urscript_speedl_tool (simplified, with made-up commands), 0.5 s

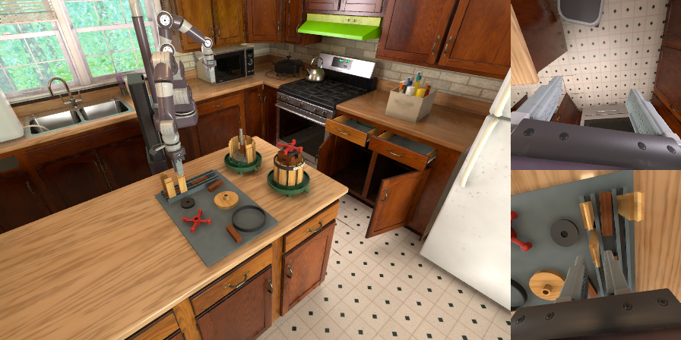R -383 705 1039, 0 100 0, -62 0 79, 26. L -317 505 1855, 1 100 0, -37 1 93, 94. Base. Camera 1777, -2 57 82, 100 3 0

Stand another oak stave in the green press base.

right: speedl(in_tool([-0.003, 0.000, 0.014, 0.00, 0.00, 0.00]), a=5)
right: rq_move(185)
left: speedl(in_tool([0.000, 0.000, 0.000, 0.00, 0.00, 0.00]), a=5)
left: rq_move(0)
set_base([0.000, 0.000, 0.000])
